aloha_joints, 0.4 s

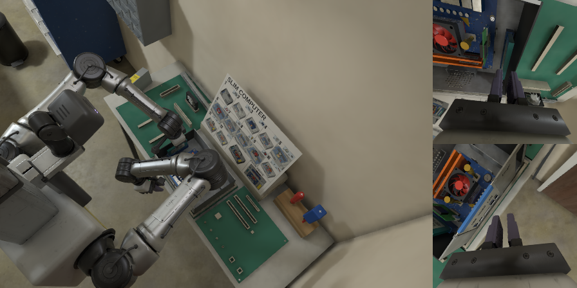R joints 94 4 -121 127 75 -98 3, 323 -66 99, 31 -48 -82, -84 -54 0, 13. L joints 97 15 -114 98 85 -66 71, 512 13 123, 14 0 -99, 22 98 3, 12. Torso joints 355. Base. Camera 135 -412 1254, 38 23 -90, 65 -76 8
[1.691, 0.266, -1.992, 1.709, 1.487, -1.149, 1.246, 0.13, 1.634, 0.062, -2.118, 2.218, 1.313, -1.717, 0.056, 0.13, 0.355, 0.000, 0.000, 0.000]

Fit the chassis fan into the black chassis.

[1.692, 0.276, -1.993, 1.716, 1.485, -1.150, 1.252, 0.13, 1.634, 0.063, -2.117, 2.218, 1.313, -1.717, 0.056, 0.13, 0.355, 0.000, 0.000, -0.005]
